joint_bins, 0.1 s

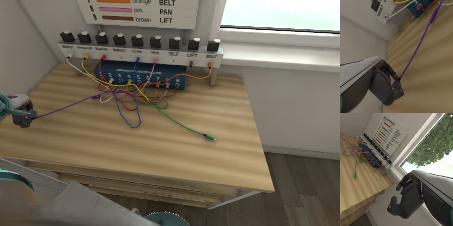R joints 81 96 -44 126 116 -55 -6, 433 -303 255, 16 23 -96, 76 59 27, 10, tips 17 29 106, 18 65 107, 6 44 74. L joints 123 133 -115 136 36 -79 46, 260 580 40, -18 21 -96, -74 -68 -1, 1, tips 17 -34 106, 19 -56 108, 7 -44 66. Torso joints 202. Base. Camera 183 28 447, 56 23 -79, 38 -92 0

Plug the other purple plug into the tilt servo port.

128 128 128 128 128 128 128 29 128 128 128 128 128 128 128 128 128 128 128 128 128 128 128 128 0 128 128 128 128 128 128 128 127 126 128 128 128 128
